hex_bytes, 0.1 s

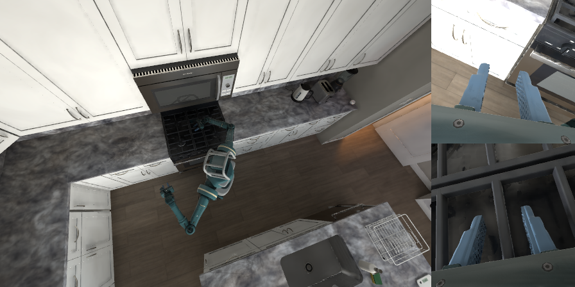R -152 1703 921, -69 69 -21, -29 0 96, 44. L -382 1539 213, -39 64 66, 86 0 51, 34. Base. Camera 1722, 6 92 39, 100 -6 0

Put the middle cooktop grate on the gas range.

8667F876A80080080099C800800800800800800B10800800800
